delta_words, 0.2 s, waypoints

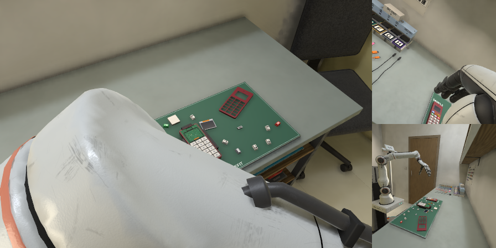R -114 383 159, 0 100 0, -50 0 86, 136, tips 21 -16 175, 30 148 177, 6 149 178, -18 150 173, -40 147 146. Base. Camera 688, 3 77 63, 100 -5 0

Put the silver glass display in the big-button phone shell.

R down 7t500500500i500500500r500500500
